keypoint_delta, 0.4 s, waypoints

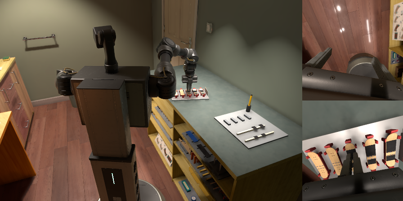R 264 757 1427, 0 100 0, 100 0 2, 6. L -461 916 1473, 0 100 0, 99 0 -11, 110. Camera 1650, -2 51 86, 100 4 0

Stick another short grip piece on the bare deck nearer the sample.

R532473441474501499525501503 L500499500
